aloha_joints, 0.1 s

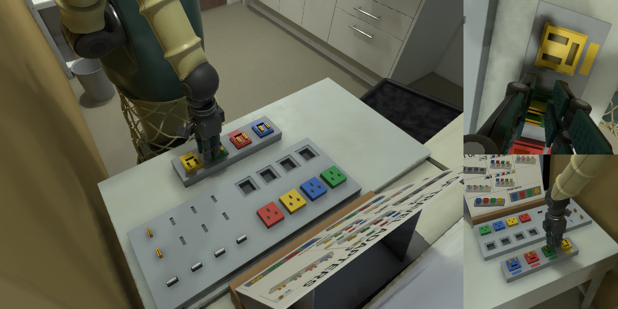R joints 156 -5 14 126 -3 -30 109, 567 -96 78, -1 0 -100, -100 4 1, 21. Torso joints 443. Camera 1062 -315 705, -55 32 -77, 55 84 -4
[2.727, -0.084, 0.237, 2.206, -0.046, -0.521, 1.898, 0.19, 0.443]

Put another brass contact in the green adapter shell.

[2.718, -0.087, 0.236, 2.207, -0.045, -0.510, 1.897, 0.00, 0.443]
